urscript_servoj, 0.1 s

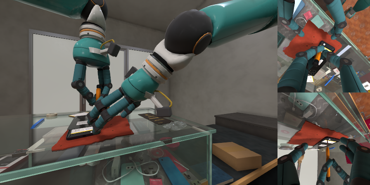R joints 113 71 -102 136 50 -41 -16, 439 -64 47, 56 46 -69, -64 77 0, 85, tips 0 -51 145, 12 51 147, -12 51 147. L joints 109 32 -71 81 -78 97 -161, 460 -18 94, 3 -1 -100, -59 81 -2, 0, tips 0 4 144, 12 -6 147, -12 -4 145. Torso joints 484. Base. Head -22 0. Camera 191 -34 113, 92 -38 0, -38 -92 0
servoj([1.9751, 1.2310, -1.7805, 2.3705, 0.8755, -0.7153, -0.2793]) # right
rq_move(83) # right
set_thumb([0.000, -0.051, 0.145]) # right
set_index([0.012, 0.051, 0.147]) # right
set_middle([-0.012, 0.051, 0.147]) # right
servoj([1.8973, 0.5628, -1.2318, 1.4072, -1.3632, 1.6843, -2.8091]) # left
rq_move(255) # left
set_thumb([0.000, 0.004, 0.144]) # left
set_index([0.012, -0.006, 0.147]) # left
set_middle([-0.012, -0.004, 0.145]) # left
set_torso([0.484])
set_base([0.000, 0.000, 0.0000])
set_head([-0.3912, 0.0005])

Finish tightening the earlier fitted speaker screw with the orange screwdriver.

set_thumb([0.000, -0.052, 0.146]) # right
servoj([1.8974, 0.5611, -1.2331, 1.4059, -1.3639, 1.6851, -2.8049]) # left
set_thumb([0.000, 0.002, 0.144]) # left
set_index([0.012, -0.003, 0.146]) # left
set_middle([-0.012, -0.005, 0.146]) # left
